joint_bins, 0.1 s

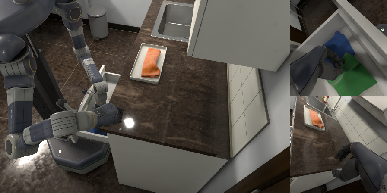R joints 68 56 -46 99 91 -92 -38, 459 -272 1077, 15 21 -97, 55 80 26, 30, tips 15 25 124, 24 69 125, 6 69 125, -10 40 66, -21 39 59. L joints 61 2 -109 81 17 -66 -46, 262 -34 663, -1 29 -96, -1 96 29, 0, tips 16 -42 123, 23 -57 125, 6 -56 124, -10 -43 56, -22 -42 51. Torso joints 604. Base. Camera 658 -655 1761, -11 61 -79, 97 23 3

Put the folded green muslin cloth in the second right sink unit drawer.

128 128 128 128 128 128 128 79 128 128 128 128 128 128 128 128 128 128 128 128 128 128 128 128 128 128 129 129 129 130 0 128 128 128 128 128 128 128 128 128 128 128 128 128 128 128 128 128 128 128
